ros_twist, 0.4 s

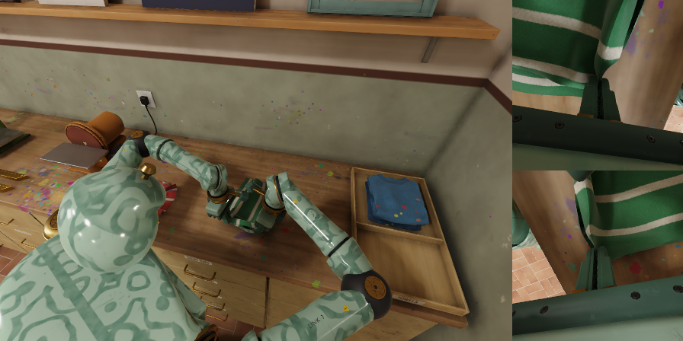R 479 -58 77, -4 23 -97, 97 23 1, 3. L 447 77 32, 5 -9 -99, -97 -23 -3, 4. Base. Camera 119 -319 738, 57 45 -68, 61 -79 -1

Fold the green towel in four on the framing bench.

right_twist: {linear: {x: 0.018, y: -0.006, z: 0.008}, angular: {x: -0.03, y: -0.05, z: -0.02}}
right_gripper: {position: 0.001}
left_twist: {linear: {x: 0.011, y: 0.004, z: 0.094}, angular: {x: 0.00, y: 0.00, z: 0.00}}
left_gripper: {position: 0.000}
cmd_vel: {linear: {x: 0.000, y: 0.000}, angular: {z: 0.000}}
